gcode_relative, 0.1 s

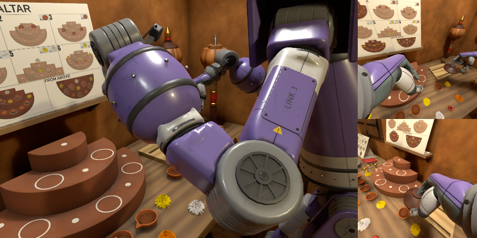R 395 -52 246, -7 42 -91, 96 29 6, 28, tips 15 17 124, 15 76 126, 6 43 75, -10 40 66. L 361 264 364, -12 -55 -83, -98 21 0, 8, tips 15 -30 124, 15 -64 126, 6 -43 74, -10 -40 66. Base. Camera -16 729 562, 47 -80 -37, -87 -50 -2

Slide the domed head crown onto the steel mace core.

T1 G91 G1 X-0.5 Y8.5 Z5.8 A0.0 B0.3 C0.4 S27.8
